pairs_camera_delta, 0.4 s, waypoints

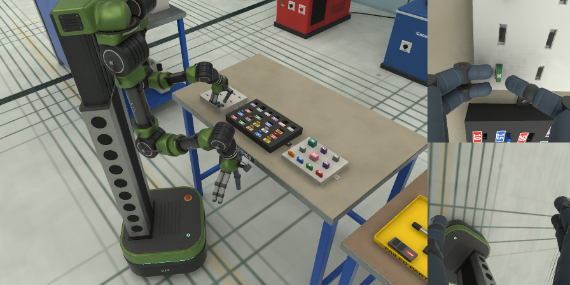R 54 182 1304, -6 96 26, -55 19 -81, 126, tips 0 -75 146, 12 74 147, -12 74 147. L 44 -193 1789, 13 71 69, 79 -49 36, 13, tips 0 16 129, 12 -15 130, -12 -15 131. Base. Camera 1080, -7 -75 -66

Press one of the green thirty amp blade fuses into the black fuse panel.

R: position x=+0 y=+0 z=+0 index index_x=+0 index_y=+0 index_z=+0 middle middle_x=+0 middle_y=+0 middle_z=+0 | L: position x=+0 y=+3 z=+4 rotation rx=+0.2 ry=+0.0 rz=+0.0 grip=+1 thumb thumb_x=+0 thumb_y=+0 thumb_z=+0 index index_x=+0 index_y=+0 index_z=+0 middle middle_x=+0 middle_y=+0 middle_z=+0 | base forward=+0 left=+0 turn_left=+0.0
